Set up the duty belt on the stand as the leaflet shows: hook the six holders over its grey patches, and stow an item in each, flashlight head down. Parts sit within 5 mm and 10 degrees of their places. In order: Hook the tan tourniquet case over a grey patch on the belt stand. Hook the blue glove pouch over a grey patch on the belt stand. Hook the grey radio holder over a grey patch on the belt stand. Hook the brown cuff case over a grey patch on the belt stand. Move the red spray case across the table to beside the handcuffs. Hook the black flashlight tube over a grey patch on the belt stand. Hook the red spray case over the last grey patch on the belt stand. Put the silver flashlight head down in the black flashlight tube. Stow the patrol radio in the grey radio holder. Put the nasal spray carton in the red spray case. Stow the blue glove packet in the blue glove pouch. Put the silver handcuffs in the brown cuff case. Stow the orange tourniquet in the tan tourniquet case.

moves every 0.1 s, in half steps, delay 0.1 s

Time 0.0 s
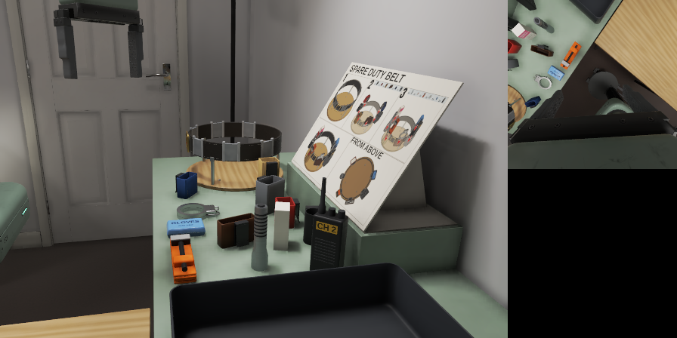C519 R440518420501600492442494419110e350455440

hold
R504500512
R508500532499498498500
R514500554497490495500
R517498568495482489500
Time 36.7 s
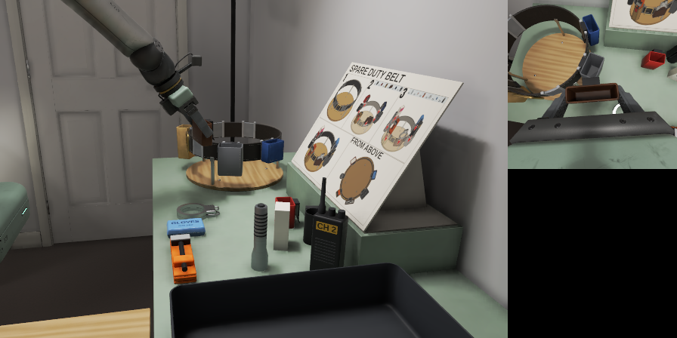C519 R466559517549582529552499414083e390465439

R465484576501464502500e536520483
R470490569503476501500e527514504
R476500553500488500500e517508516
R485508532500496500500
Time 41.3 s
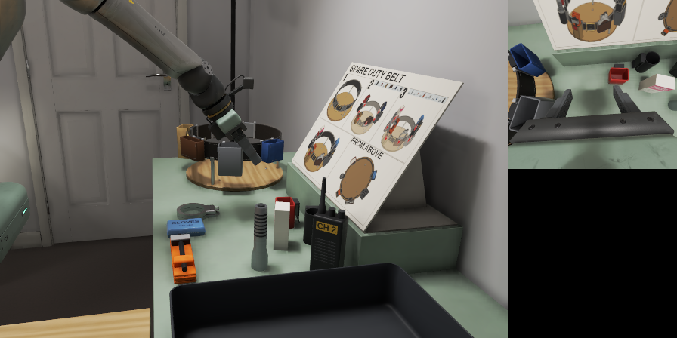C519 R504573485556582511519500402076e409478433

R558548446499514498500
R548544457499510498500
R533534472
R521524485
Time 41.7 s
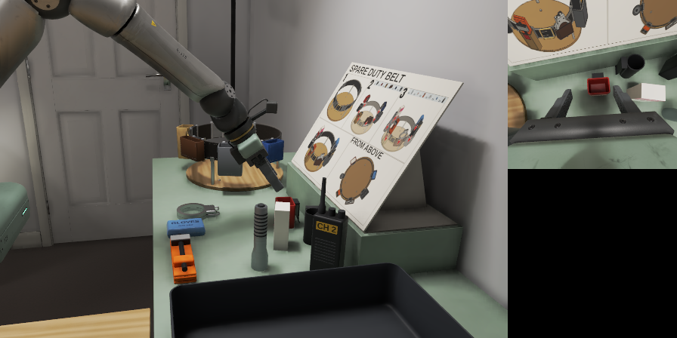C519 R515583475557582506511500401076e417485432

R510510493
R502502499
hold
hold
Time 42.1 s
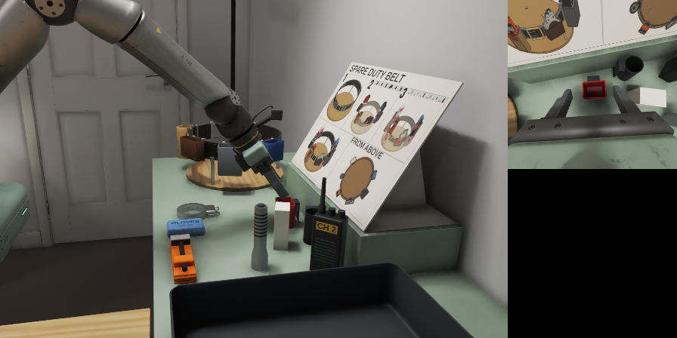C519 R516585474557582506511500401076e418486432

R508516498
R516532496
R517544498
R515546499
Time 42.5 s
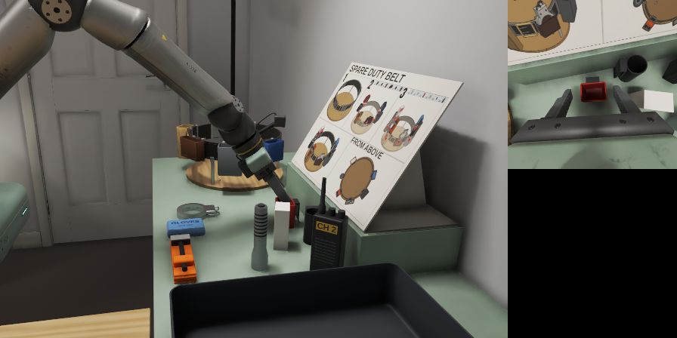C519 R519591474557582506511500401076e422490433

R512538501
R507528501
R504514498
R503506501500500500460
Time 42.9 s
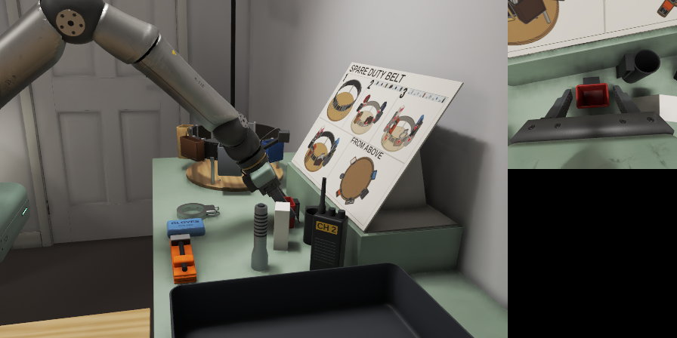C519 R521597473557582506511500401076e425494435

R501502502500500500460
R500500500500500500460
R500500500500500500490
R500500500500500500490
R500500500500500500490
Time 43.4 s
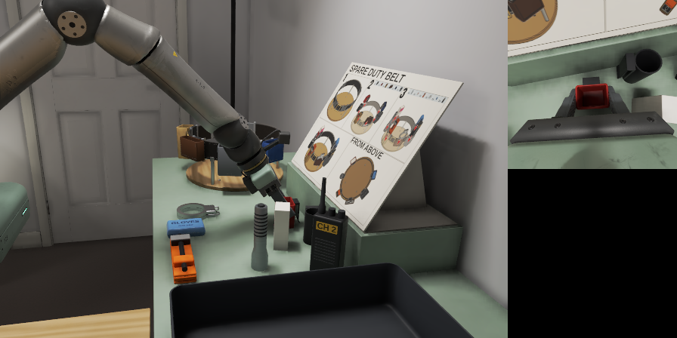C519 R521598474557582506511500401052e425494435

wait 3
R500482500500502500500
R499464498500506500500
R493460499500520500500
R486468498500536500500
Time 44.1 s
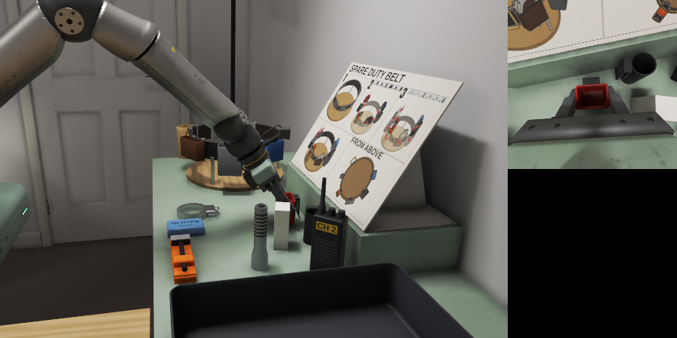C519 R521592473557582504507500400052e422491436

R479478499500550500500e485480546
R475484495500560500500
R474490493498564501500
R471490497498564501500
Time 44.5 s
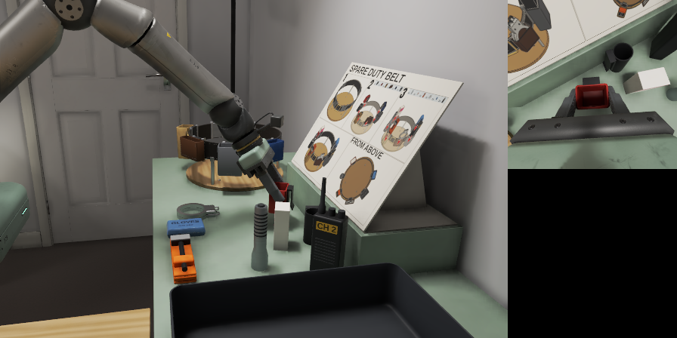C519 R516588473554582482467501405052e420488447

R470492498498564501500
R467494497500564500500
R466496500500564500500
R466496500498564501500
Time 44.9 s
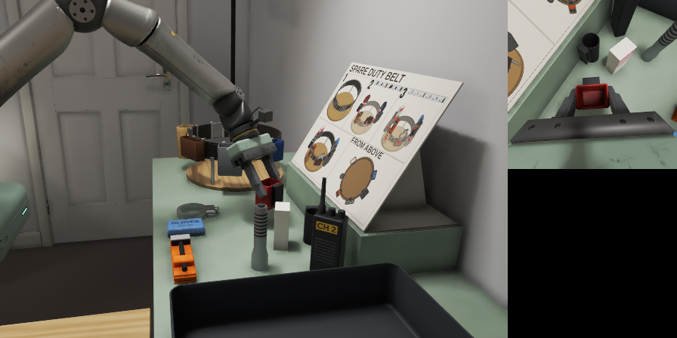C519 R509586472539582458426501432052e421490457

R466496500498564501500
R464500500500564500500
R465504502500564500500
R468508503499560503500
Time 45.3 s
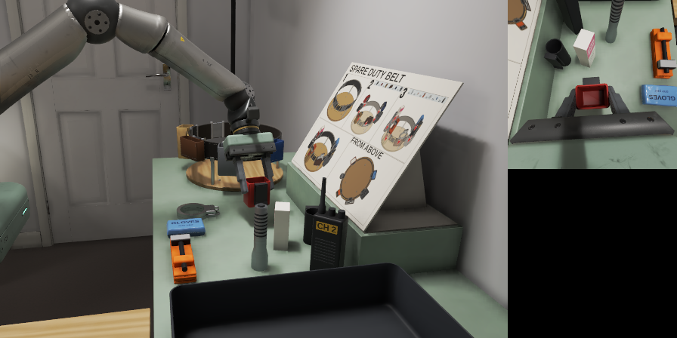C519 R501586472514582444403501476052e425497463

R475512504499552503500e524540508
R483514502500544500500
R489514501500530500500
R494510501500518500500
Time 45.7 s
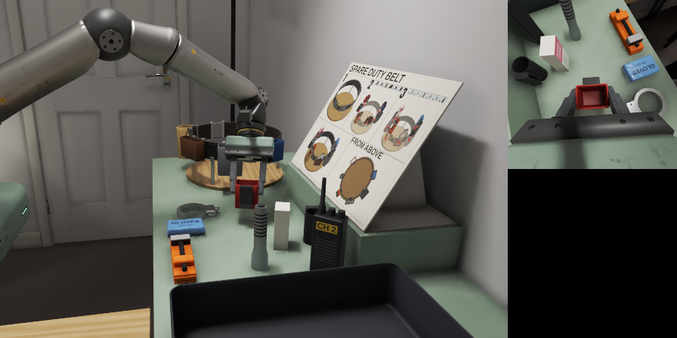C519 R496588473492582443401500514052e429504465

R497506499500510500500
hold
R500500500
hold
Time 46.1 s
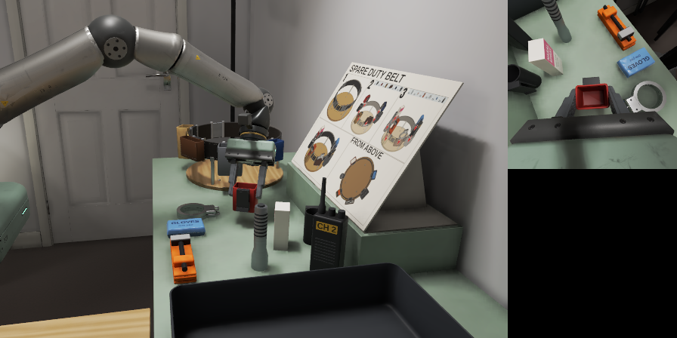C519 R495589473488582444402500520052e430506465

R500500500500500500500
R498506501500508500500
R496516502500514500500
R496528500500512500500
R496534500500508500500
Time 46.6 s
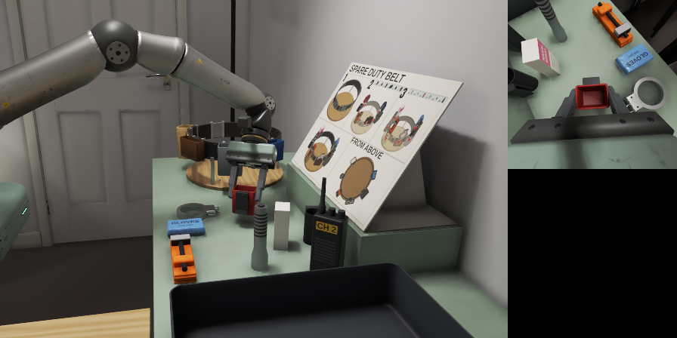C519 R495593473484582445404500527052e431509465

R498530501
R500522500
hold
hold
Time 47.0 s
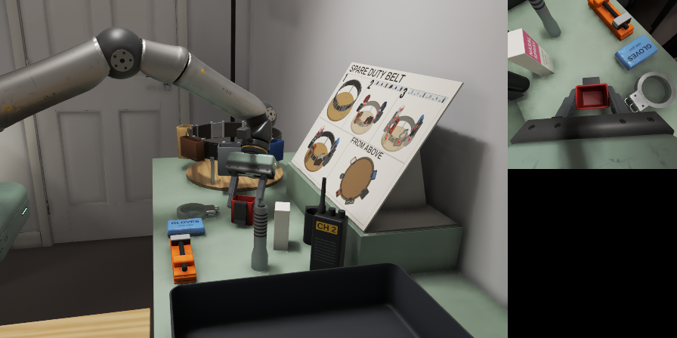C519 R494597473483582445404500529052e432511466

hold
R500500500500500500515
hold
hold
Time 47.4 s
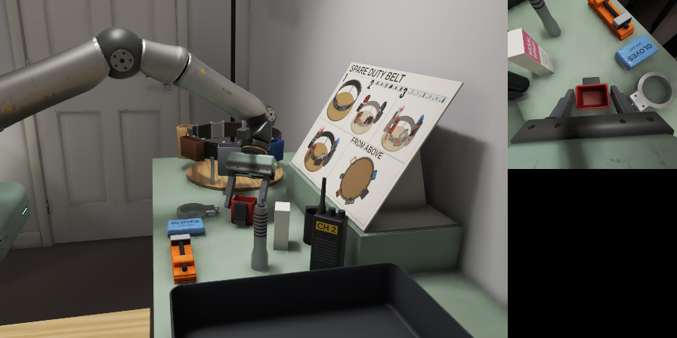C519 R494597473483582445404500529067e432511466

hold
R501492502
R502474504
R504454503500494500500
R505442502500484500500
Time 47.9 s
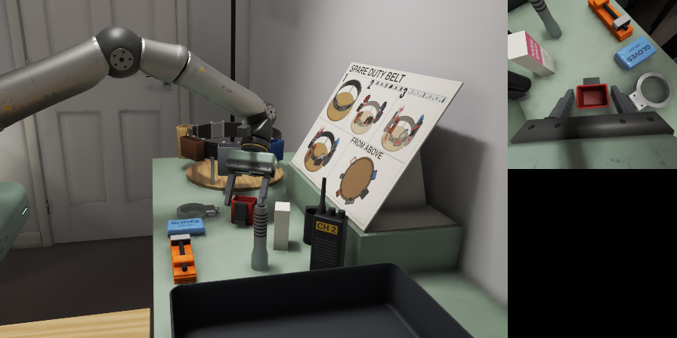C519 R495594473484582445404500528067e431508466

R509440500502470499500
R515444499502454499500
R521452493503446501500
R528462488503444501500
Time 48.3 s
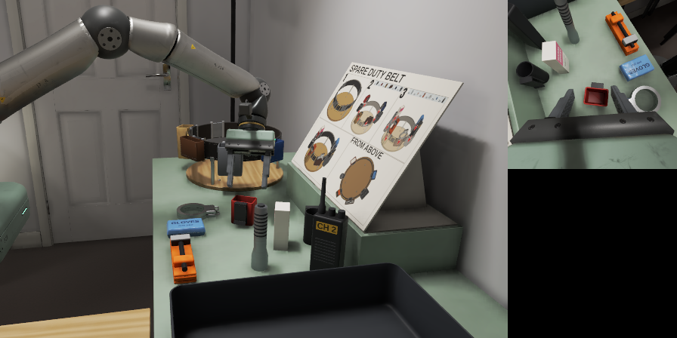C519 R497581473500582443400500500067e425497463

R535470480503442501500
R537480476503442501500
R541490474503442501500
R543496474503442501500e487476448
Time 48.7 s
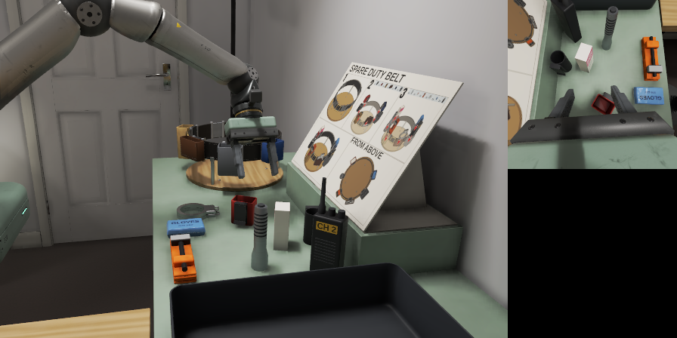C519 R505575469523584450410499457067e420488455

R541500474503442501500
R541500474503442501500
R539502475503442501500
R539506475503442501500
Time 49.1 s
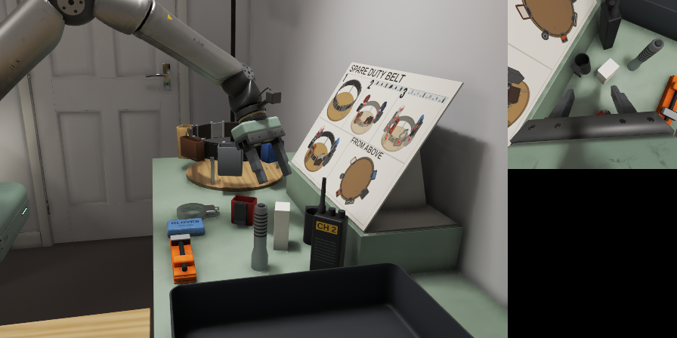C519 R514575463541585467438499422067e418485444

R539508475504442503500
R537508476502444504500
R534510478501450502500
R528512484501458502500
